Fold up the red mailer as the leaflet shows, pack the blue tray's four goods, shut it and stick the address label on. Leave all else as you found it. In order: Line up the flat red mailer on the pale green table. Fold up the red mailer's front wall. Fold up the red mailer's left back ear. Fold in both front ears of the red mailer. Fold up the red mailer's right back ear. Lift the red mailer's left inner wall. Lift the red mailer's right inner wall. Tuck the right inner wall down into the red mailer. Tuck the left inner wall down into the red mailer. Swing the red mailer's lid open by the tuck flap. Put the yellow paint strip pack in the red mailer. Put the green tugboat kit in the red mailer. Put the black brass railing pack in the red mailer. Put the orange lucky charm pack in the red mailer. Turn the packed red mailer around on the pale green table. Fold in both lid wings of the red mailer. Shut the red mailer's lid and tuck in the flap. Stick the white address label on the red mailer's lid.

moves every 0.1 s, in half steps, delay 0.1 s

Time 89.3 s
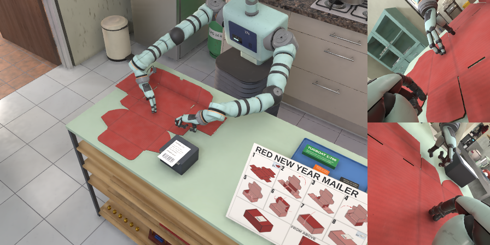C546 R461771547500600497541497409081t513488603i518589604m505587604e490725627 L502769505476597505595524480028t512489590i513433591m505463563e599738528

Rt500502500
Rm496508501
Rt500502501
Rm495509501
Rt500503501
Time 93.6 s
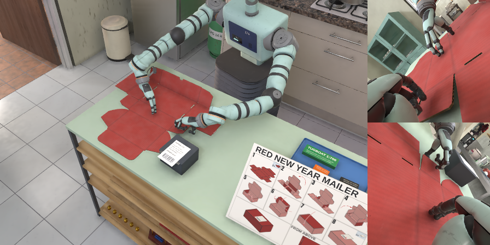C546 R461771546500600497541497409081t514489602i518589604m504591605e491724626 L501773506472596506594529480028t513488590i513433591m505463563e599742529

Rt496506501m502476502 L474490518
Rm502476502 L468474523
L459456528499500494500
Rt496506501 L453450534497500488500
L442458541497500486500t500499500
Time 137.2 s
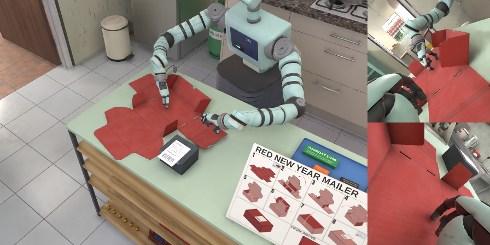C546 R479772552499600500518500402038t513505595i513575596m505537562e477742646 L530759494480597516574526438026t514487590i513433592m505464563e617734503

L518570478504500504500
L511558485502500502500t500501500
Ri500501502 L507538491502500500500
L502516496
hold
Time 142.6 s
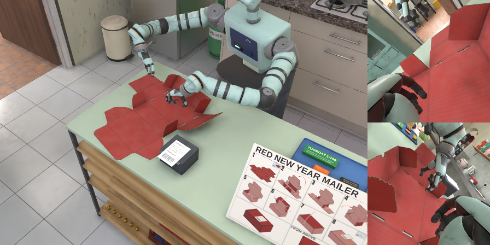C546 R458749579505599487540486409028t513511590i513568591m505537562e471733668 L492761536499600500594501465038t513495596i513426597m505464563e584726511

R456562560492492495500 L486550521
R461564555492492495500 L495540510
R465560549494494497500 L500530502
R475548536496496498500 L504524498
R482534522498498498500 L502526498t500500501
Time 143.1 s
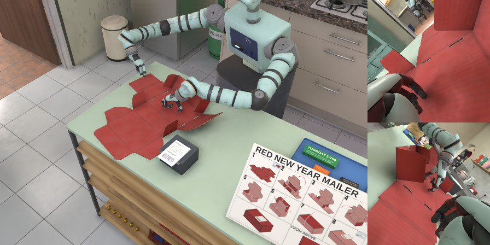C546 R446764595511597480547477415028t513511590i513568591m505537562e474741677 L487773541499600500594501465038t513496595i513426596m505464563e580732515

R489516509
Lt501500502i501500502
hold
hold
Lt501500503
hold
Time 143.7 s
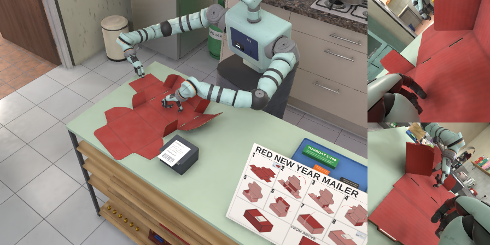C546 R444769599512597479548476416028t513511590i513568591m505537562e475743677 L487773541499600499594501465039t512496595i513426596m505464563e580733515

R496498496
R497498494 Li500499502
hold
hold
R498508498500498500500 Lt502499503i501498502
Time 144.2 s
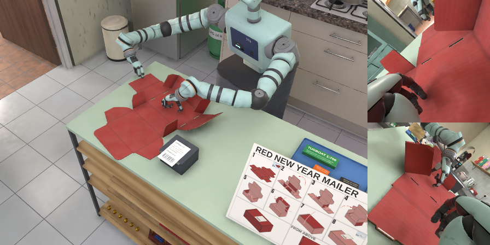C546 R444769598512597479548476416028t513511590i513568591m505537562e475743676 L487772541499600499594500465039t512496595i512427596m505464563e579732515

R498518500 Lt502498503
R498522498
R501520494 Li501497502
R505512488
R509506487
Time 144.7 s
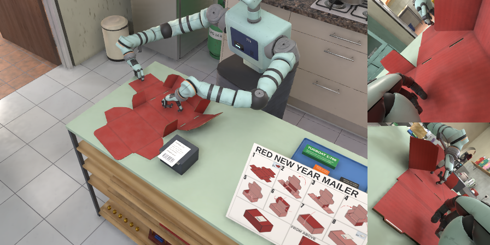C546 R444773597512597479549476416028t513511590i513568591m505537562e475745675 L487772541499600499594500465038t512496596i513427597m505464563e579732515

R511506485 L502528498502500498500t502498502
R509506487 Li501497501
hold
hold
R503502492t501501500
R503498492 Li500496501
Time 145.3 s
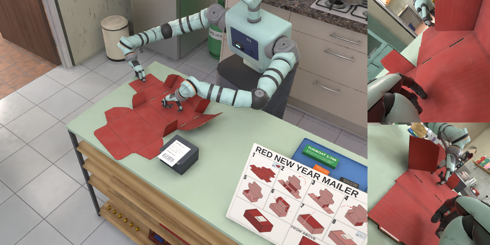C546 R445773596511597480549477416029t512510591i513568591m505537562e475745675 L487772541500600500594500466038t512496596i513427597m505464563e579732515

R505488492
R507476491
R509462487 Lt503497502
R514454481t501504499
R520452474 Li501495501
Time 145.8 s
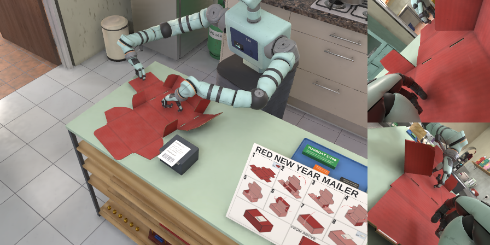C546 R446768595512597480549476416031t513508592i513568591m505537562e475743675 L487772541500600499594500466039t512496596i513427597m505464563e579732515

R525454470t501505498 Li501494501
R523458472t501506498 Lt503496502
R514470481498500498500t501506498
R494494503496500498500
R473520528496500498500t501501499 Lt503497502i500495501
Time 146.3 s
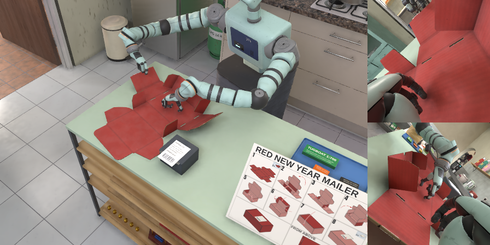C546 R450756590512597479549476416027t513513590i513568591m505537562e473738673 L488772541500600500594500466038t513495596i513426597m505464563e579732515

R469550533494500495500t500498501
R476570526t500497501
R482564517496500498500 Lt503498502
R489546509
R493524505 Li499496501
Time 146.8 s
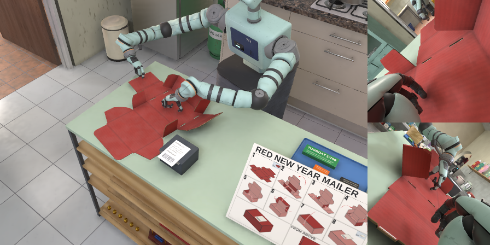C546 R444769597514596475548471417028t513512590i513568591m505537562e475745675 L488772541500600500594500466038t513495596i513425597m505464563e580732515

R498508500
hold
Lt503498502
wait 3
Lt503498502
R498502500
hold
hold
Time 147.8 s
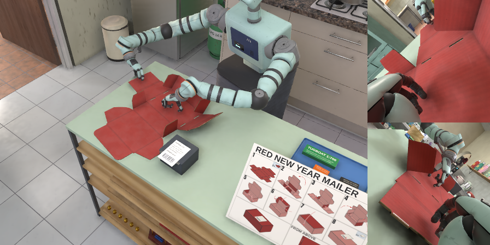C546 R444772598514596475548471417028t513512590i513568591m505537562e476746675 L488772541500600500594500465038t512495596i513426596m505464563e579732515

R505500490t499499500
R512498483
R516492479
R516482479
R516466479
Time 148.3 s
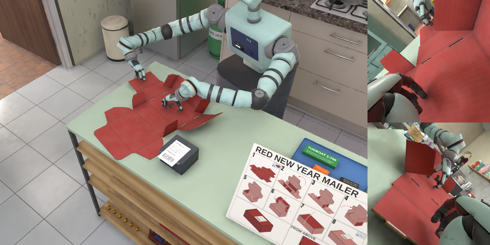C546 R447770594514596475548471417029t512511591i513568591m505537562e476746674 L487772541500600500594500465038t512495596i513426596m505464563e579732515

R516454479
R520442474504500500500t501500500 Li500495502
R527434464506500503500
R534432457508500505500
R540434451510500505500t500501500
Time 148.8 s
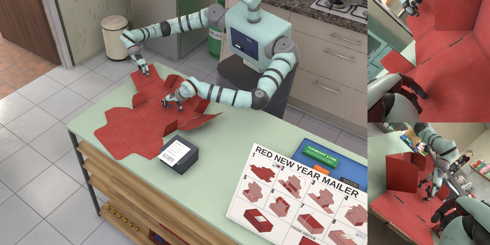C546 R453756587512597478549475416029t513510591i513568591m505537562e473740672 L487772541499600500594500465038t512496596i513426597m505464563e580732515

R545440446508500505500
R548448440508500503500 Lt504497501
R550458436506500503500
R552468434
R552478434 Li499494501
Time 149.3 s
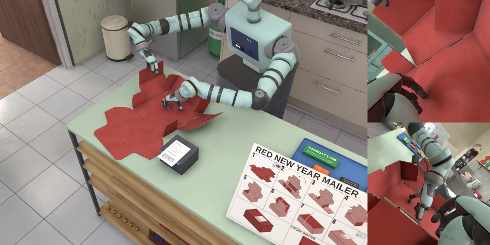C546 R466742572508599485550483415028t513511591i513568591m505537562e471731660 L487772541499600500594501465038t513495595i513426597m505464563e580733515

R550488440
R536490455 Li499495501
R518488476
R491472507
R469456533
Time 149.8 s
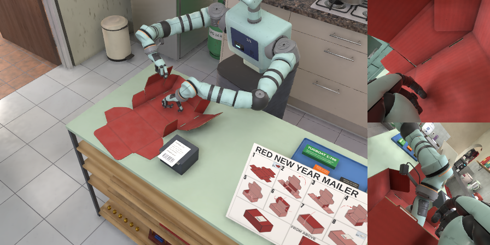C546 R476737560509599485550483415028t513511591i513568591m505537563e472728649 L488772541499600500594501465038t513495595i513425597m505464563e580733515

R464456539
R471468530
R485484515
hold
hold
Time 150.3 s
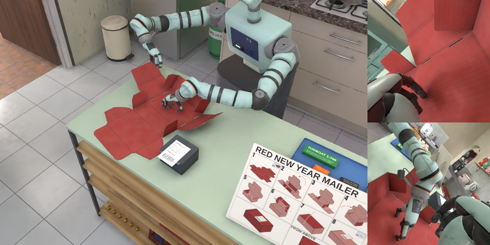C546 R469729568509598485550482415028t513511591i513568591m505537562e471722654 L488772541499600500594501465038t513495595i513425597m505464563e580733515

hold
R496500500 Li499496502
Ri500500501
Rt501498503i500503505m500500504
Rt501493510i500509511m499502517
Rt500486513i502516512m498520535 Li499496501
Rt499481509i503517507m498546537 Lt503497502
Rt500486503i504511502m499544524
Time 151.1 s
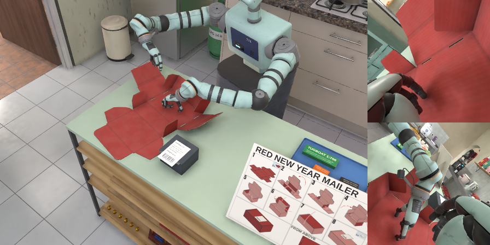C546 R469729568509598485550482415050t514501603i514582604m504545590e471722654 L488772541499600500594501465038t513495595i513426597m505464563e580733515

Rt500492500i503504500m500530507
Rt500497499m500515500
Rm500509499
Rt499503501i500497501m500496500
R493500493502500502500t500509501i500492501m500488500
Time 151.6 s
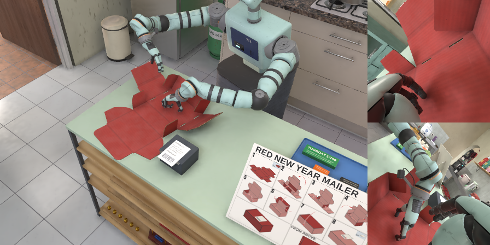C546 R469729568509598485549482415081t513489603i518589604m503588605e471722654 L488772541499600500594501465038t512495595i513426597m505464563e580733515

R485504487501500506500t500513501i500489501m500488500
R474520476499498512500t500512500i500488500m500488500
R461536464498498518500t500511500i500489500m500488500 Lt504496502
R450550455500498522500t500512500i500489500m500488500
R446560449500496526500t500512500i500488500m500495500
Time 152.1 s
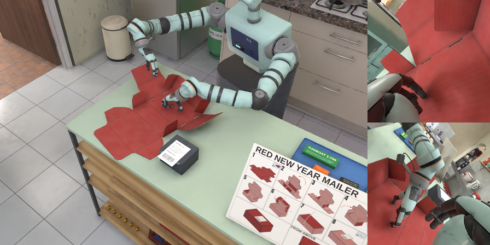C546 R460736560496599485553489416048t513508605i517571605m503566605e473723646 L488772541499600500594501465038t512495595i513426597m505464563e580733515

R448562449500496526500t500510500i500490500m500495500
R452556456500498524500t500502500i500498500
R463542467500500520500i500498500m500498500 Li499497502
R476528478499500514500t500501500i500498500
R485514489499500508500t500509498i500493499m500497499
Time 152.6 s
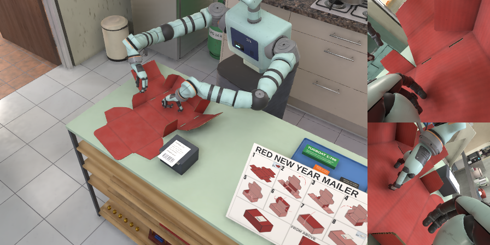C546 R450748550479597485556499417035t513515605i517563605m503562605e477725636 L488772541499600500594501465038t513495595i513426597m505464563e580733515

Rt500502500i500499500m500499500
R498502500
hold
R498502500t500502500i500497500m500497500
R496512498t500504499m500498499
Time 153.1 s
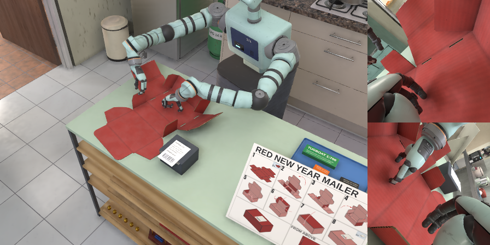C546 R449749549477596485556500417030t513518605i517561605m503561605e477725634 L488772541499600500594501465038t513495595i512426597m505464563e580733515

R492524495t501517496i500489497m500494498
R489540493t500501500i500499500m500499500 Li500496501
R487550493t501511497i500492498m500496499
R485556491t502518493i500487496m500492498
R485552491t502519493
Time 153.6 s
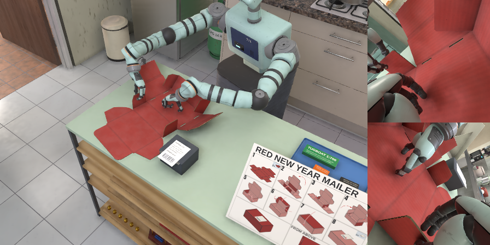C546 R446759548477596485556500417012t513529602i517551604m503555604e479728632 L488772541499600500594501465038t513495595i513425597m505464563e580733515

R491540493t503521490i499486494m501491497 Lt504496501
R492530497t503520489i499483491m501493497 Li499497501
R490526501t503520489i499481490m500491497
Rt504520489i500481491m500491497 Li500499501
Lt505498502
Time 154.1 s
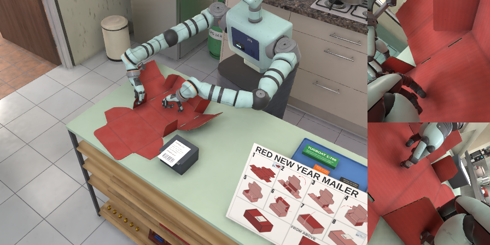C546 R446764546477596484557499417000t513540599i518547603m503550603e481729629 L488773541499600500594501465037t512493595i512423596m505464563e580733515

R488522503502502500500 Lt505499502i500500502
Li500501502
hold
Lt505499502i500501502
hold
R489514507 Li500502502
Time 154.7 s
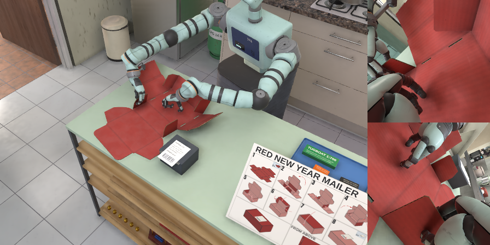C546 R446764546477596483556499417000t513541598i518548603m504551604e481730629 L488772541498600500594502465038t512494595i512424597m505464563e580733515

R493506511 Lt506500502i501502501
R503492516
R514480521 Li500501501
R524472526t505522486i499478489m500488495
R532472529
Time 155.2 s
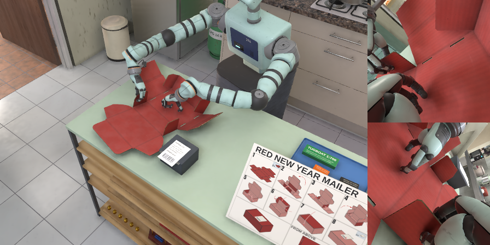C546 R448760550477596484555500417000t513539600i517548604m503550603e478732636 L487772541500600500594500465039t514496595i514427596m505464563e579732515

R538478529t505524485i499478489m501489496 Lt503497501i498500501
R540482530 Lt503496501
R539492532t505525484m501492497 Lt502496501i497499501
R539500532
R536508527 Li497500502
